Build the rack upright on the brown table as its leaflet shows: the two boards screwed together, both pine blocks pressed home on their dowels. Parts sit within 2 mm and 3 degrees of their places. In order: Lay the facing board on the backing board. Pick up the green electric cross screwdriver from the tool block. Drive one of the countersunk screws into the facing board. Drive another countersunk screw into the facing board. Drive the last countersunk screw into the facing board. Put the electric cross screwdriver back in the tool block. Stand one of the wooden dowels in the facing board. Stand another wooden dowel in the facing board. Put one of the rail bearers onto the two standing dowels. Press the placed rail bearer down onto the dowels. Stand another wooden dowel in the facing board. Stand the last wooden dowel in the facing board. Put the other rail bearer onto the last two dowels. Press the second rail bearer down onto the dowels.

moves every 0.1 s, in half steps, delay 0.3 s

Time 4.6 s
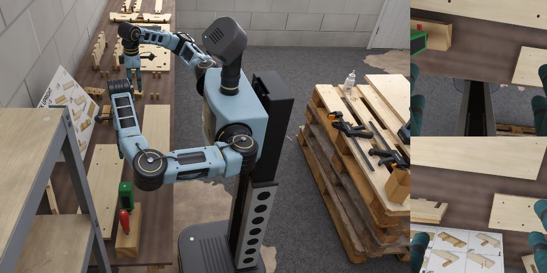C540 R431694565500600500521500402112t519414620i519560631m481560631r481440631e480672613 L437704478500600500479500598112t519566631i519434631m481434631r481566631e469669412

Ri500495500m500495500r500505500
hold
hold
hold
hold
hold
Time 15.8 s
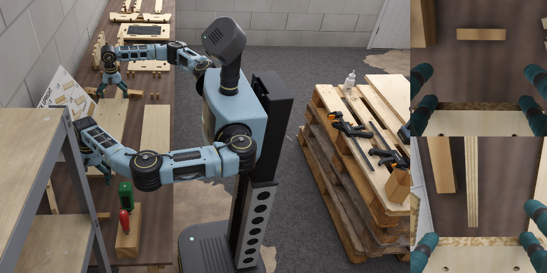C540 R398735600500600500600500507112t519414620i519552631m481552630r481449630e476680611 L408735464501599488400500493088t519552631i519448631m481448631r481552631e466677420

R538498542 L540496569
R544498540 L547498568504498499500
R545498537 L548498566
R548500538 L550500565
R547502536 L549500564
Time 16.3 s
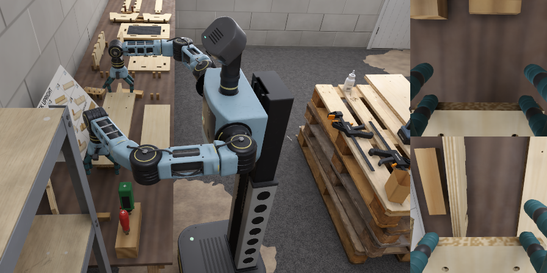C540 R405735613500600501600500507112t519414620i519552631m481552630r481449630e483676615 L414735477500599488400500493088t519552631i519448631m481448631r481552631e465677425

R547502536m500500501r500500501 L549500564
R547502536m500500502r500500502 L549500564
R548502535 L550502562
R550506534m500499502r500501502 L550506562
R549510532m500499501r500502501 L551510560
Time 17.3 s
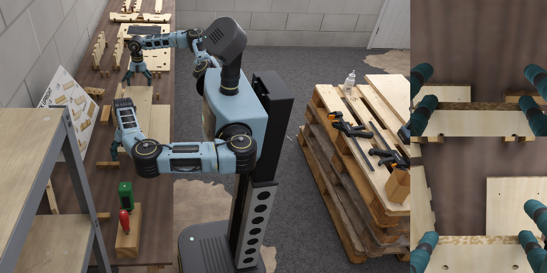C540 R424739635500600501600500507112t519414620i519552631m481552632r481448632e499667618 L434739499501599489400500493088t519552631i519448631m481448631r481552631e465680435

R546540510497498499500 L549538539
R546544507 L547540536
R545546505e513502501 L547542533
R544546504 L546542531
R540540502 L543538531
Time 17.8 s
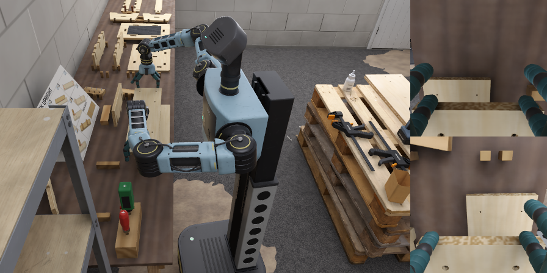C540 R435748643500600501600500507112t519414620i519552631m481552631r481448632e503664619 L445748506501599489400500493088t519552631i519448631m481448631r481552631e465685438

R536534499 L537532528
R524522493 L525518522
L514506517r500502499
hold
hold
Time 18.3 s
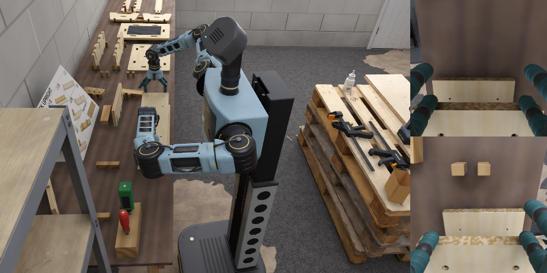C540 R442756646500600501600500507112t519414620i519552631m481552631r481448632e505664619 L452756510501599489400500493088t519552631i519448631m481448631r481552631e466689441

L504494512
R501500484 L504496512
R500516483 L504512509m500500499
R500534478 L503530508r500502500
R500546478 L503542508504498502500
R500550478 L503544508
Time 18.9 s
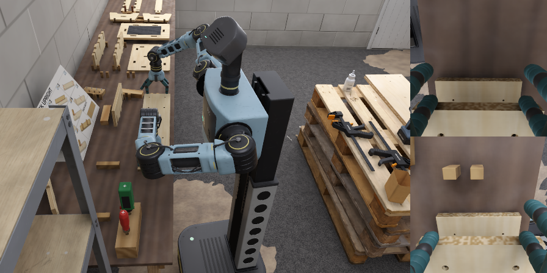C540 R443757646500600501600500507112t519414620i519552631m481552631r481448632e505664619 L453758510501599489400500493088t519552631i519448631m481448631r481552631e466690441

R501546480 L504540509m500499500
R502540482 L504534509
R502524482 L504520512
L504508512
hold
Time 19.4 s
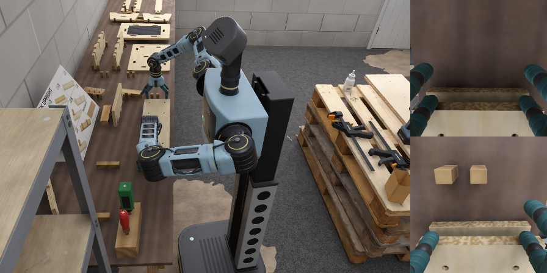C540 R443767646500600501600500507112t519414620i519552631m481552631r481448632e500668619 L453767509501599489400500493088t519552631i519448631m481448631r481552631e468694442

hold
hold
R503500483 L504496512
R503502483497498502500 L504500512m500499500
R503506483 L504502512r500502499
R502506482 L504502512
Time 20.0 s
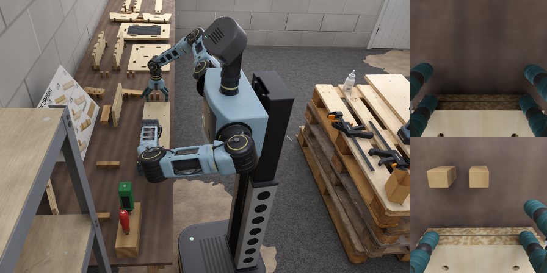C540 R442770645500600501600500507112t519414620i519552631m481552631r481448632e499669619 L453770509500599489400500492088t519552631i519448631m481448631r481552631e468695442

hold
hold
R503500486 L503498508
R503500491497500499500 L503496505501500502500
R504498492 L502496503m500500501
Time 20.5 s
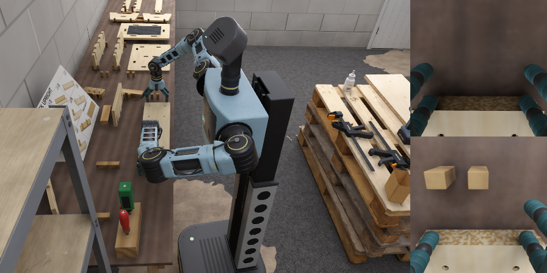C540 R443771645499600501600501507112t519414620i519552631m481552631r481448632e499669619 L453771509500599489400500493088t519552631i519448631m481448631r481552631e468695442

R504498495 L503496501501500502500
R503498498r500500498 L503496498
R503498501r500499498 L504496495r500502500
R503498505m500499499r500498497 L503498491
R501498509 L502498489m500500499
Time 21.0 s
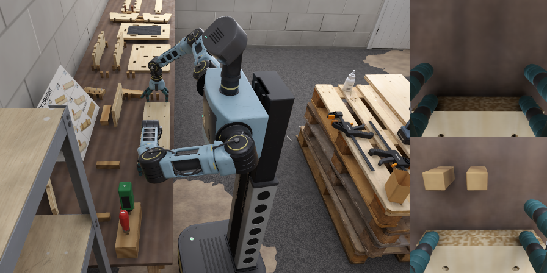C540 R443771646499600500600501507112t519414620i519552631m481552631r481448632e499669619 L453771509500599490400499493088t519552631i519448631m481448632r481552631e468695442

Rr500500499 Lr500499500
R502498503r500501501 L503498493
Rm500501501
Rr500501502
hold
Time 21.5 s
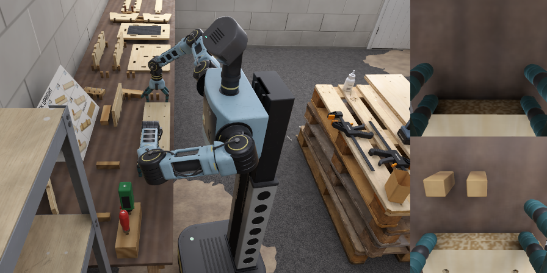C540 R443771647499600499600501507112t519414620i519552631m481551630r481447629e498670619 L453770507500599490400499493088t519552631i519448631m481448631r481553631e468695440

L502500499
hold
R502484499t500527511i500489500m500489500r500512500 L502486499t500488500i500511499m500512500r500487500
R502460499t500532511 L502460499
R502432492i500489500m500489500r500511500 L504430495t500488500i500511500m500512500r500487500
R502410479t500515501i500490500m500490500r500504500 L505406489t500497500i500505500m500504500r500495500
R502402457500498500500t500512500i500496500m500496500r500505500e548464499 L508390480t500487499i500520498m500520498r500480498e491462472
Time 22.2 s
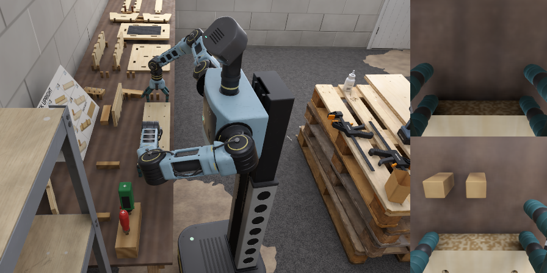C540 R443770647499600500600501507104t519428628i519547632m481547632r481453631e499669619 L453769507500599490400499493077t519546631i519452631m481453631r481547631e468694439

R501402431500492500500t500511500i500496500m500496500r500505500 L512380468502500499500t500496500i500505500m500505500r500496500e490454458
R501406410499486498500t500512500 L514374457t500489499i500515498m500515498r500485498e493452451
R502412394499484498500t500502500i500499500m500499500r500501500 L516372450502500499500t500503501i500496501m500495501r500505501e496446445
R502416387499484498500t500507500i500486498m500486498r500514498 L517372444
R501418385497486499500i500499500m500499500r500501500 L518372441502500499500m500493501
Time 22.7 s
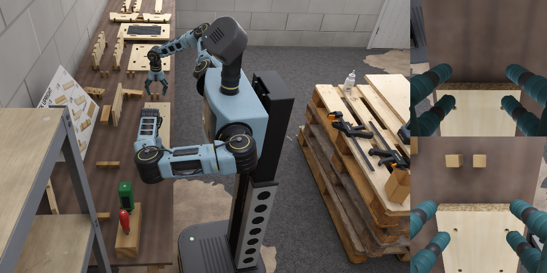C540 R443751639499600500600501510066t519455631i519537632m481537632r481463631e510660618 L454748504499600491400499493048t519533631i519468630m481469631r481531630e465685431

R501418385497486499500t500505500i500501500m500501500e513486494 L518378431t500502500e510424437
R502418387497486499500t500503500 L522388419e521408425
R503420384499484498500t500501500 L524406401501500497500e534416408
R503422384499486498500 L527428384e548444394
R502426380499486498500 L526450373502500499500
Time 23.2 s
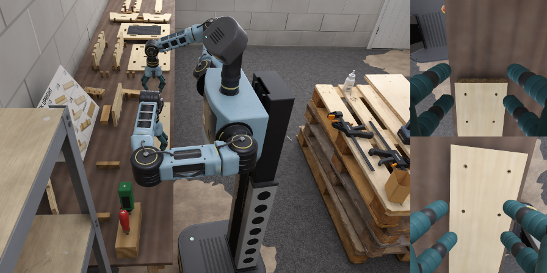C540 R442733616499600500598501521054t519463631i519534631m481534631r481467631e517655616 L457721491499600493400498493054t519535632i519465631m481465631r481535631e467670417

R501434375497484499500 L528474364502500499500
R502444372497484499500 L526488361
R501456368497484499500 L527498360501500497500
R501470364499484498500 L527500360
R501482361499484498500 L529500359501500497500
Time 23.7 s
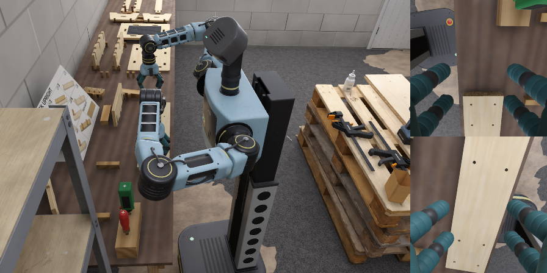C540 R442717590499600501595501532055t519464631i519535631m481535631r481465631e513656617 L462708466499600495400498493054t519535631i519465631m481465631r481535631e481664391

R500490359497484499500 L532500359
R501496361497486499500 L534502360501500497500
R501498361497486499500e347606447 L538500362
R503500360499486498500e347594426 L541500362502500499500
R502500358499486498500e356562407 L544500363
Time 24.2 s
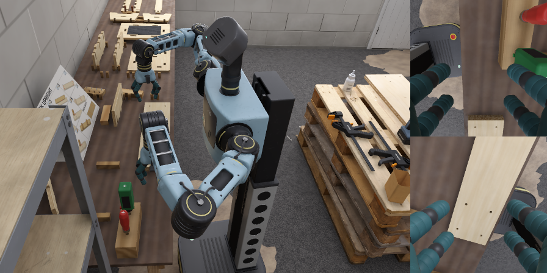C540 R442712561499600501591501542055t519464631i519535631m481535631r481465631e489670617 L467708436499600497400499493054t519535631i519465631m481465631r481535631e509669371

R503500360500484500500e371526397 L549502364
R501498361498484501500e390494396 L553500366
R502498362498484501500e404470396 L557500368500500500500
R501498364498486501500e416456393 L561500373
R501500364497486499500e428442389 L560500376502500499500
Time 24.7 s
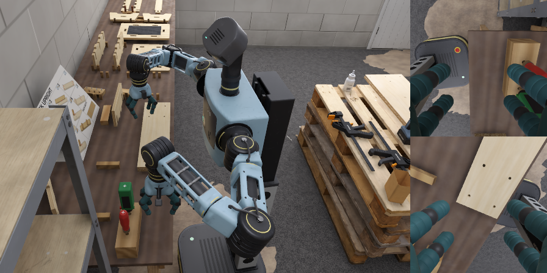C540 R441712531500600501586500552055t519464631i519535631m481535631r481465631e459682598 L476708406499600499400499493054t519535631i519465631m481465631r481535631e542671367

R499500365497486499500e442448384 L553500393
R499500365497486499500e453462379 L541500416
R499500365496486501500 L529500446
R500500366496486501500 L516500474
R502500365496486501500
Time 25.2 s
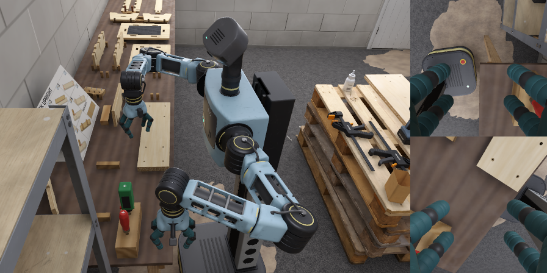C540 R441712501500600501579499561055t519464631i519535631m481535631r481465631e443672572 L487708380499600501400499493054t519535631i519465631m481465631r481535631e562672373

R502500365496486501500
R501500364497486502500
R499498365497486502500
R499498372496486501500
R499500386496486501500
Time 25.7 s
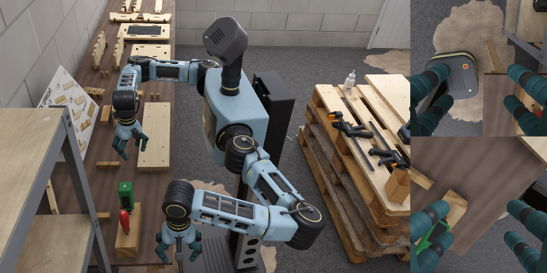C540 R441712471501600501572499569055t519464631i519535631m481535631r481465631e440670543 L490709375500600500400500493054t519535631i519465631m481465631r481535631e564672374

R500500412496490501500
R500500440496494501500
R499498467496496501500
R498498487
hold
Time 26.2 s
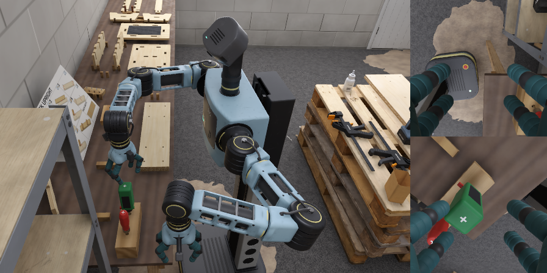C540 R440712446500600502565498576055t519464631i519535631m481535631r481465631e447667520 L490709375500600500400500493054t519535631i519465631m481465631r481535631e564672374

hold
R501500502
hold
hold
hold
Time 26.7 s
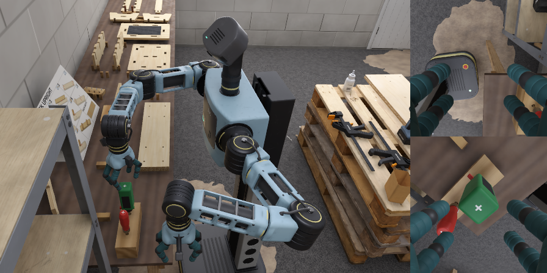C540 R440712443500600500564500577055t519464631i519535631m481535631r481465631e448667518 L490709375500600500400500493054t519535631i519465631m481465631r481535631e564672374

R501500504 L501498504
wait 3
R503520505500504500500
R505544507500506500500
R503566508
R502576506
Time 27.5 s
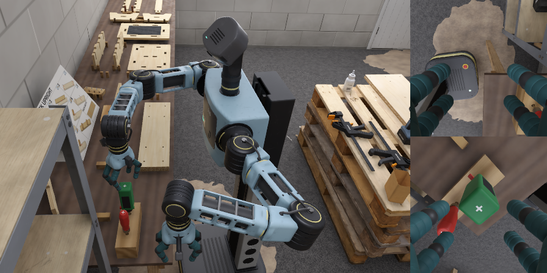C540 R440712443500600500564500576055t519464631i519535631m481535631r481465631e448668519 L490709375500600500400500493054t519535631i519465631m481465631r481535631e564672374

R502582503
R502582503
R502574503
R501562502
R502550503
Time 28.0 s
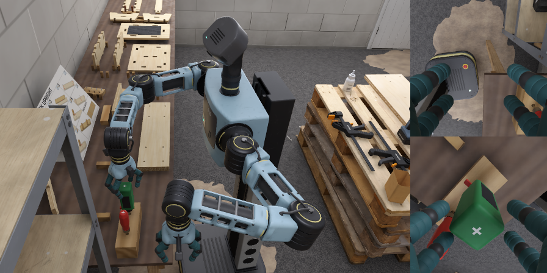C540 R440727443500600500566499575055t519464631i519535631m481535631r481465631e447676520 L490709375500600500400500493054t519535631i519465631m481465631r481535631e564672374

R502538503
R502522503
hold
hold
hold
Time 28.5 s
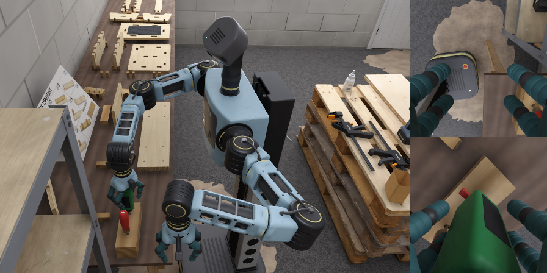C540 R440740443500600500566499575055t519464631i519535631m481535631r481465631e448681520 L490709375500600500400500493054t519535631i519465631m481465631r481535631e564672374

Rt500505500i500495500m500495500r500505500
hold
Rt500505500i500495500m500495500r500505500
Rt500505500i500495500m500495500r500505500
Rt500505500i500495500m500495500r500505500
Rt500506500i500494500m500494500r500505500
Rt500506500i500494500m500494500r500506500
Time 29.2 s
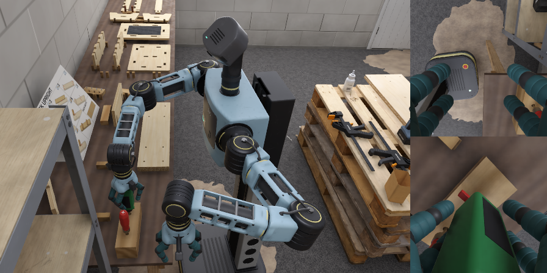C540 R440740443500600500566500575044t519470631i519530631m481530631r481470631e448681520 L490709375500600500400500493054t519535631i519465631m481465631r481535631e564672374

Rt500506500i500494500m500494500r500506500
Rt500506500i500494500m500494500r500506500
Rt500506500i500494500m500494500r500506500
Rt500501500i500494500m500494500r500506500
Rt500506498i500491497m500490497r500509497
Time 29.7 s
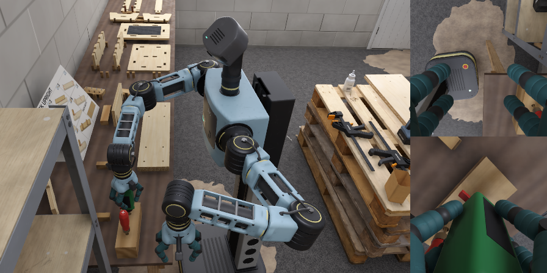C540 R440740443500600500566500575027t519479631i519522631m481522632r481478631e448681520 L490709375500600500400500493054t519535631i519465631m481465631r481535631e564672374

Rt500517493i500475489m500474489r500525489
Rt500527487i500463478m500463478r500537478
Rt500521490i500470484m500470484r500530484
Rr500529485
R502486503t499519492
R502462503
R501438502
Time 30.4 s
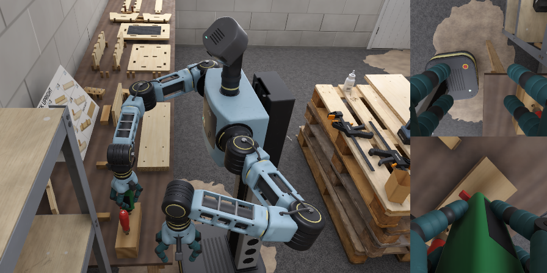C540 R440741443500600500566500575019t519483630i519518631m481518631r481482631e448681520 L490709375500600500400500493054t519535631i519465631m481465631r481535631e564672374

R501422502i500470484m500470484r500530484
R501414502t499522490i500466481m500466481r500533481
R502410503t499524488i500463477m500463477r500537478
R502414503t499526486i500461474m500461474r500539475
R502424503
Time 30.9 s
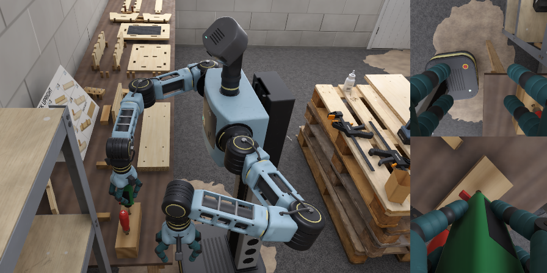C540 R440731443500600500566500575019t519483630i519518631m481518631r481482631e447675520 L490709375500600500400500493054t519535631i519465631m481465631r481535631e564672374

R504444502
R504466502i500461475
hold
hold
hold
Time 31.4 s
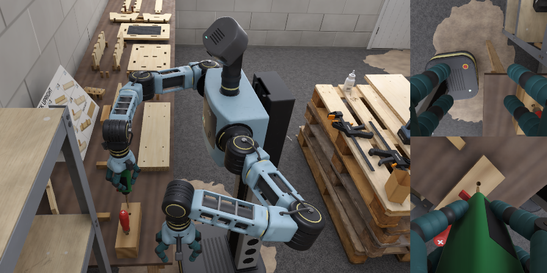C540 R440715443500600500566500575018t519483630i519518631m481518631r481482631e448668519 L490709375500600500400500493054t519535631i519465631m481465631r481535631e564672374

hold
B498498502
B495494506
B491489510
B487485514
B483481518
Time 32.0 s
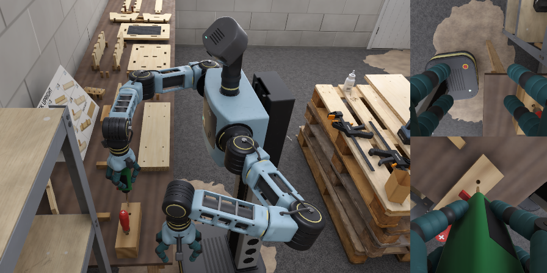C540 R441714443500600500566499575018t519483630i519518631m481518631r481482631e448668520 L491709375500600500400500492054t519535631i519465631m481465631r481535631e566672375

B479476522
R502498503 B476472525
B473468529
B470464533
B467460536
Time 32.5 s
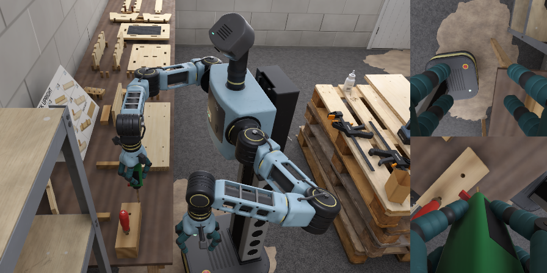C540 R452714450500600500560500580018t519483630i519518631m481518631r481482631e453668526 L506709385500600500401500486054t519535631i519465631m481465631r481535631e581672390

B465457539
B462454542
B460451545
B458449547
B456447549
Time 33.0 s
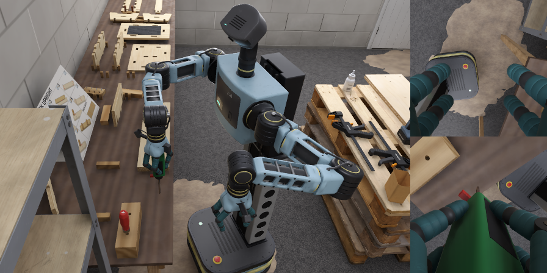C540 R471714463500600500549500587018t519483630i519518631m481518631r481482631e462668540 L534709407500600500404500472054t519535631i519465631m481465631r481535631e607672422

B455445550
R501496504 B454442551
B453441553
B452441554
B452441554
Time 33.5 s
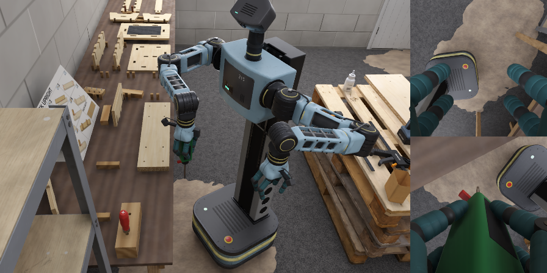C540 R493714485500600500533500594018t519483630i519518631m481518631r481482631e471668558 L565709441500600500410500456054t519535631i519465631m481465631r481535631e634672469

B452440554
B452440554
Rt499525487i501461474m501461474r501539474 B453441553
B453443552
B454444551
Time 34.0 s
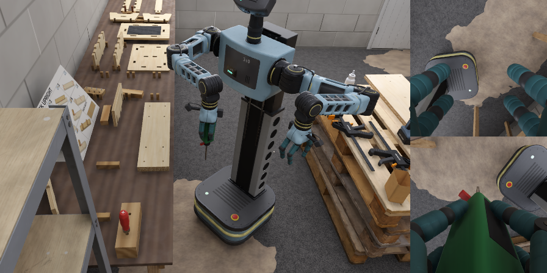C540 R513714513500600500513500599018t519483630i519518631m481518631r481482631e477668581 L592709484500600500421500439054t519535631i519465631m481465631r481535631e654672525

Ri501461475m501461474r501539475 B456445549
Ri501461475m501461474r501539475 B458447547
Ri501461475m501461474r501539475 B459450545
Ri501461475m501461474r501539475 B461453543
Ri501461475m501461474r501539475 B464456541
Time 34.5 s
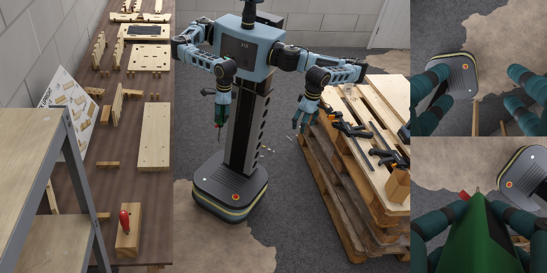C540 R526714543500600500495500600018t519483630i519518631m481518631r481482630e478668602 L609709529500600500434500425054t519535631i519465631m481465631r481535631e662672580

Ri501461475m501461474r501539475 B466459538
Ri501461475m501461474r501539475 B469463534
Rt498525488i501461475m501461474r501539475 B472467530
Ri501461475m501461474r501539475 B475471527
Ri501461475m501461474r501539475 B478474524
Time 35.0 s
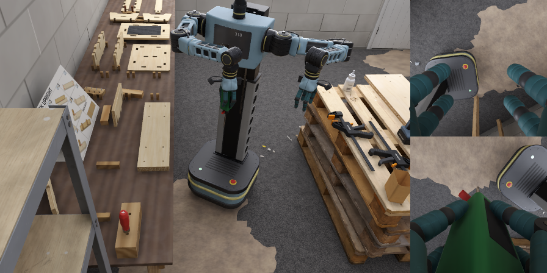C540 R532714567500600500481500598018t519483630i519518631m481518631r481482630e476668619 L616709566500600500445500416054t519535631i519465631m481465631r481535631e662672624

Ri502461475m502461474r502539475 B482479520
Ri502461475m502461474r502539475 B486483515
Ri502461475m502461474r502539475 B489488511
Ri502461475m502461474r502539475 B493492507
Ri502461475m502461474r502539475 B497497504
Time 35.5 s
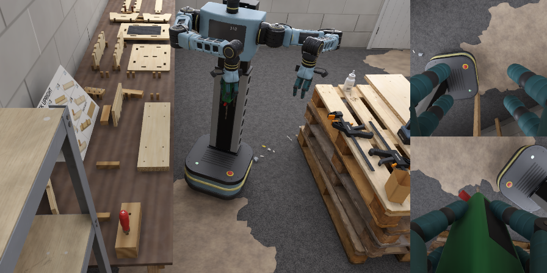C540 R534714582500600500472500596018t519483630i519518631m481518631r481482630e474668628 L618708588500600500452500412054t519535631i519465631m481465631r481535631e659672648

Ri502461475m502461474r502539475
Ri502461475m502461474r502539475
Ri502461475m502461474r502539475
Ri502461474m502461473r502539474
Ri502461474m502461473r502539474
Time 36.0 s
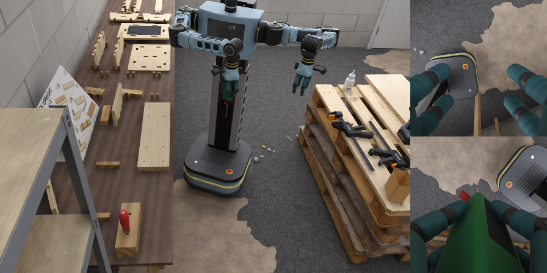C540 R534714583500600500471500596018t519483630i519518631m481518631r481482630e474668630 L618709590500600500453500412054t519535631i519465631m481465631r481535631e658672653

Ri502461475m502461474r502539475
Ri502461475m502461474r502539475
Ri502461475m502461474r502539475
Ri502461475m502461474r502539475
Ri502461475m502461474r502539475
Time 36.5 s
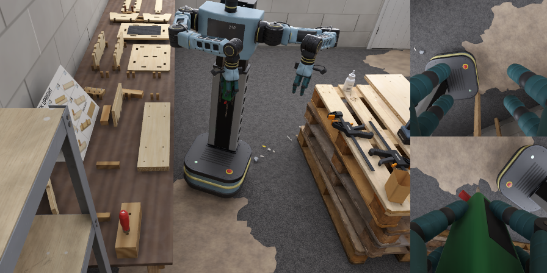C540 R534714583500600500471500596018t519483630i519518631m481518631r481482630e473668630 L618709590500600500453500412054t519535631i519465631m481465631r481535631e658672653

Ri502461475m502461474r502539475
Ri502461475m502461474r502539475
R490496507i502461474m502461473r502539474
R473492517i502461474m502461473r502539474
R446488530i502461475m502461474r502539475
R416484543i502461475m502461474r502539475
R395482553i502461475m502461474r502539475
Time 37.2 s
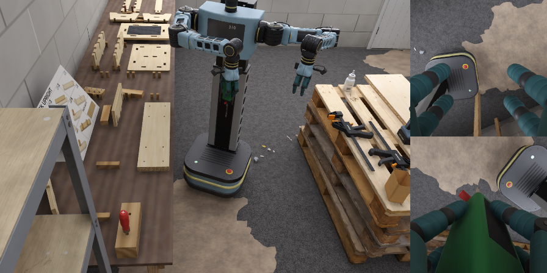C540 R533714584500600500471500596018t519483630i519518630m481518631r481482630e471668630 L618709590500600500453500412054t519535631i519465631m481465631r481535631e658672653

R384480558i502461474m502461473r502539474
R379480561i502461474m502461473r502539474
R378480562t499525488i502461475m502461474r502539475
R378480562i502461475m502461474r502539475
R379480561i502461474m502461474r502539474
